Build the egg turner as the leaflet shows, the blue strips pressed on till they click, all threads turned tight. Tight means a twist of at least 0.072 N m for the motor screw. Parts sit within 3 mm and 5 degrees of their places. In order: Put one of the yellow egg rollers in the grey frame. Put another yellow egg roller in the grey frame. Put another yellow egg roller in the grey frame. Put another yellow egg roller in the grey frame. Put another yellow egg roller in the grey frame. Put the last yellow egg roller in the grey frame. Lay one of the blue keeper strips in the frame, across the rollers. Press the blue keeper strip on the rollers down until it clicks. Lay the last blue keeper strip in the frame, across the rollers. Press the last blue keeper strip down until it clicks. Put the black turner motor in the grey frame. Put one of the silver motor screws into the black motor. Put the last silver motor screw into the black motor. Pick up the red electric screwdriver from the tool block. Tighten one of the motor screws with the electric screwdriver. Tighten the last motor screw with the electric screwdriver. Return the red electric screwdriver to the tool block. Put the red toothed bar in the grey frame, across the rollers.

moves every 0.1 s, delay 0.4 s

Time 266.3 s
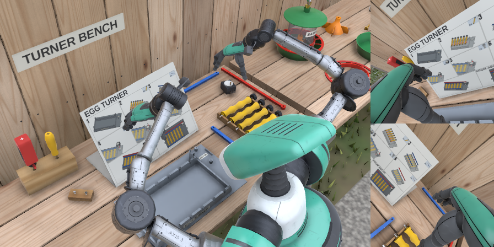C544 R546711535500600500413500549096t515488623i521606624m504606625r487607622l472604602e641696496 L475718465500600500587500451096t515512623i521394624m504394625r487393622l472396602e474694373

hold
B497503500
B490510499
B480519498
B471527497
B466533497
B464535497
B467533497
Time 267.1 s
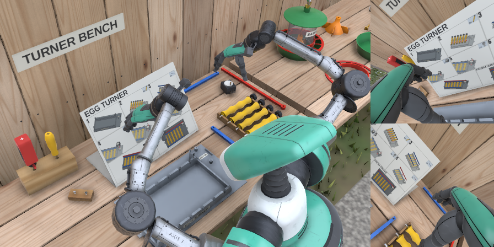C544 R547712532500600499413500550096t515488623i521606624m504606625r487607622l472604602e641696494 L476718463501600499587499451096t515512623i521394624m504394625r487393622l472396602e475694371

R499501502 B472527497
L499501503 B480519498
B489510499
hold
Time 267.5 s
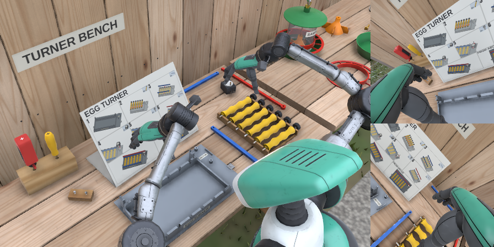C544 R555711511499600500414500550096t515488623i521606624m504606625r487607622l472604602e648696475 L483717442500600500587500450096t515512623i521394624m504394625r487393622l472396602e480694353

hold
hold
hold
hold
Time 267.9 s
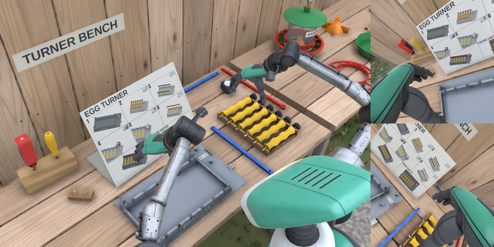C544 R559710501499600500414499551096t515488623i521606624m504606625r487607622l472604602e652696462 L487717432500600500587500450096t515512623i521394624m504394625r487393622l472396602e484694341

hold
hold
hold
hold
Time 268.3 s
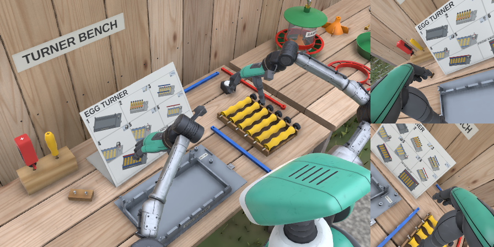C544 R558711502500600500414500551096t515488623i521606624m504606625r487607622l472604602e652696462 L486717433500600500587500450096t515512623i521394624m504394625r487393622l472396602e484694342

hold
R501497499 L501497499
R501492499e500500504 L501492499e503492498
R501486499e500497507 L501485499e505484497
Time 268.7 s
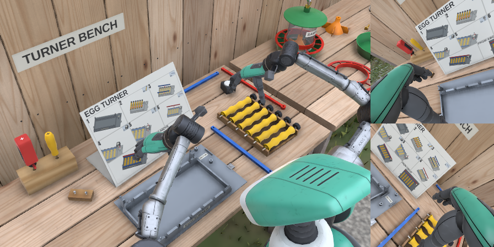C544 R558711502500600500414500551096t515488623i521606624m504606625r487607622l472604602e652696462 L486718433500600500587500450096t515512623i521394624m504394625r487393622l472396602e484694342

R502480499501500501500e500492508 L502479499501500501500e507478496
R502477499e499489508 L503477499e508476497
R501474499e497488509 L501475499e508475498
R499478500e497486507 L500478500e508476498
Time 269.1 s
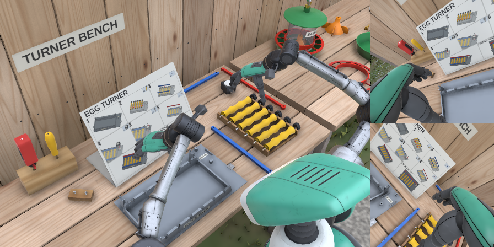C544 R558709502499600500414500551096t515488623i521606624m504606625r487607622l472604602e652696463 L486715433500600500587500450096t515512623i521394624m504394625r487393622l472396602e484693341

R499482500e499486505 L499482501e507479498
R499483500e499486505 L500483500e506480498
R500478500e498485505 L500478500e507477498
R500479499e497485505 L500479500e507477498
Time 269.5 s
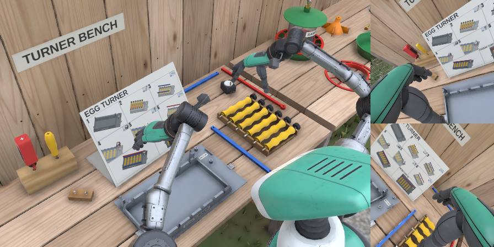C544 R559698502499600501414498551096t515488623i521606624m504606625r487607622l472604602e651692467 L487704433499600501587501450096t515512623i521394624m504394625r487393622l472396602e488682340

R500482500e498486504 L500482500e505480498
R499482500e498486504 L500481500e505479498
R499480500e497485504 L499480500e506478498
R500481500e497485503 L500482500e505480499
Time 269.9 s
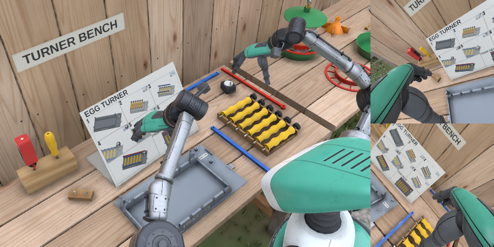C544 R559688502499600500414499551096t515488623i521606624m504606625r487607622l472604602e650684469 L487695433499600500587501450096t515512623i521394624m504394625r487393622l472396602e491670339

R500482500e498484502 L500482500e505481499
R499482500e499482501 L499482500500500500500e504481499
R499482500e501478500 L499482500e504480499
R500478501e502473498 L500479500e505477499
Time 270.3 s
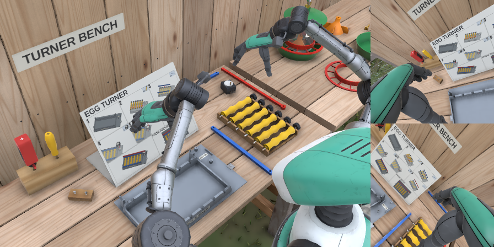C544 R559681502499600500414499551096t515488623i521606624m504606625r487607622l472604602e649679470 L487687433499600500587501450096t515512623i521394624m504394625r487393622l472396602e493663338

R500479500e502473498 L500480499e505478499
R499482500499500500500e501476498 L499482499e504480500
R499485500e501480499 L499485500500500499500e503482500
R499489501e500487501 L499489501e502484500
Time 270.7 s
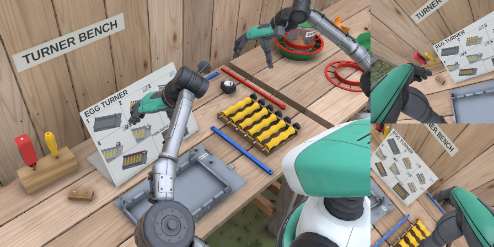C544 R559673502499600500414499551096t515488623i521606624m504606625r487607622l472604602e649671471 L487679433500600500587501450096t515512623i521394624m504394625r487393622l472396602e495655338

R499494501e499495502 Le501490500
Re499500502
R500500499500500499500
hold
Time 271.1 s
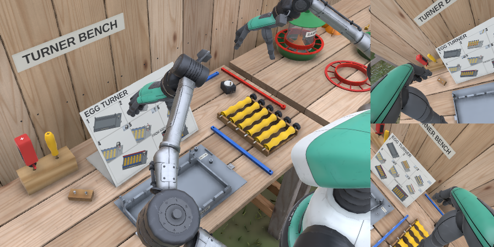C544 R558665502499600500414499551096t515488623i521606624m504606625r487607622l472604602e650659470 L486671433500600500587500450096t515512623i521394624m504394625r487393622l472396602e497644337

hold
hold
hold
Ri501500500r500489501l500498501
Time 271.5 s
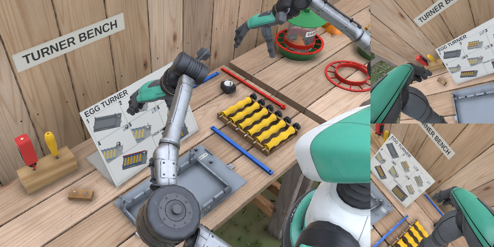C544 R558665502500600500414500551096t515488623i521606624m504606625r487607622l472604602e650658470 L486672433500600500587500450096t515512623i521394624m504394625r487393622l472396602e497643337

Ri502500500m501500500r500458494l502476507
Ri502500500m502500500r502437467l506446496
Rm502500500r503450448l507439468
Rl505462455
Rl501489465
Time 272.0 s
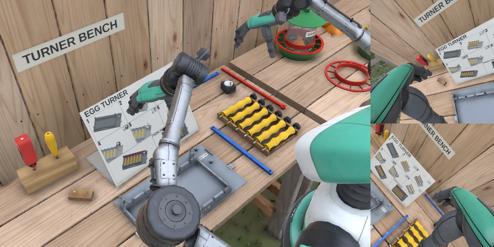C544 R558665502500600500414500551096t515488623i522605624m504606625r487599622l472602603e650658470 L486672433500600500587500450096t515512623i521394624m504394625r487393622l472396602e497643337

Rl500500486
R500500500i500498501r500501495l500501494
R501507505500501500500t500506501i500491501m500494500 L500499500
R501519511500502500500t500511501i500486501m500488500e483548514
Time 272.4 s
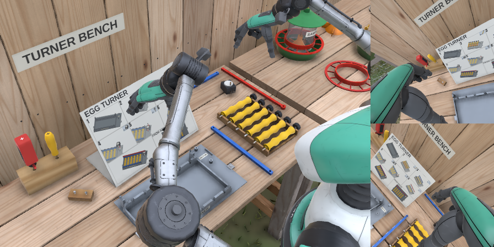C544 R558665502500600500414500551096t515488623i523606624m506606625r490540571l479538566e650658470 L486672433500600500587500450096t515512623i521394624m504394625r487393622l472396602e497643337

R500526515500503500500t500511501i501488500m500488500r500500499e469568519
R500533519500504500500t500512500i501490500m500488500
R500539522501504500500t500513500i500489500m500488500
R503544525500505499500t500512500i500489500m500488500
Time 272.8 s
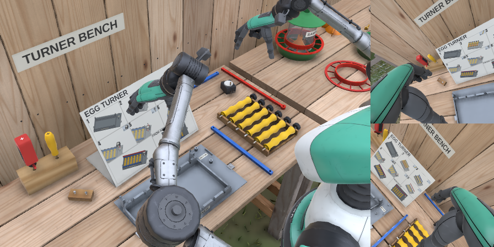C544 R559668504500600500414500552089t515494624i523596626m506600625r490541567l478539560e647667473 L486671433500600500587500450096t515512623i521394624m504394625r487393622l472396602e497643337

R503545525500505499500t500513500i500489500m500488500
R502545526501505499500t500511500i500495500m500488500
R502545527501505500500t500509500i500494500m500495500
R501545526501505500500t500502500m500495500
